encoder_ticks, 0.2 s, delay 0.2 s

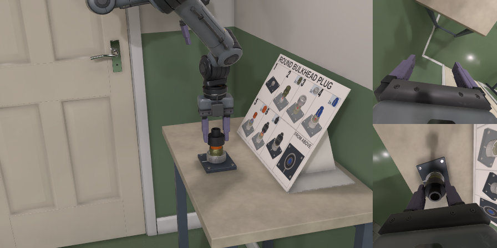R joints 11 45 -56 84 -45 -40 -157, 292 -299 87, 0 0 -100, 95 -31 0, 49. L joints 7 -7 -5 94 49 -93 48, 485 202 278, 16 -15 -98, -99 -5 -16, 94. Torso joints 786. Base. Camera -233 -1335 584, 36 86 -37, 91 -40 -4
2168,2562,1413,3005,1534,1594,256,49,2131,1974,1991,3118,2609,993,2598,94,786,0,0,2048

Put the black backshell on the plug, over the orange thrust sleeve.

2171,2552,1405,2983,1550,1601,241,37,2131,1974,1991,3118,2609,993,2598,94,786,0,0,2048
